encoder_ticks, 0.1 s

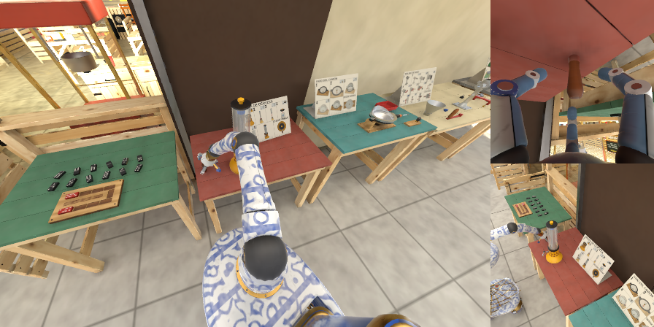R joints 31 71 28 73 -17 13 -86, 733 -110 70, 53 15 -84, 19 94 29, 89, tips 0 -52 147, 46 26 147, -45 26 147. Torso joints 571. Base. Camera 3 104 873, 54 -40 -74, -60 -80 0
2404,2859,2361,2874,1860,2196,1064,89,0,-52,147,46,26,147,-45,26,147,571,0,0,2048

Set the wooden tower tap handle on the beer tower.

2404,2859,2361,2874,1860,2196,1064,73,0,-48,147,36,20,147,-35,20,147,571,0,0,2048
